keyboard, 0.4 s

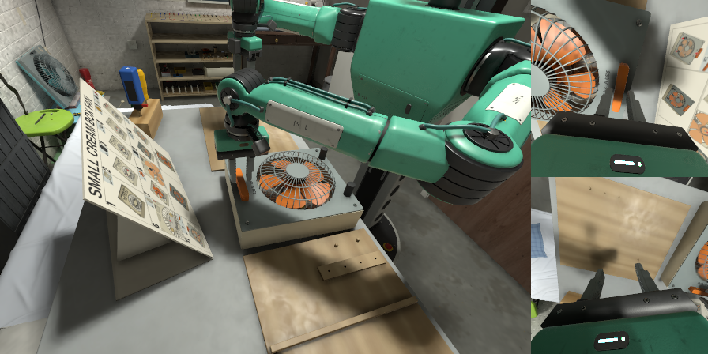R -48 286 795, 0 100 0, 65 0 -76, 58. L -28 393 439, 0 100 0, -96 0 -28, 27. Base. Camera 1302, 5 66 75, 100 -8 0

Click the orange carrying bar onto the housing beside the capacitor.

L> d18 r54 s34 q11
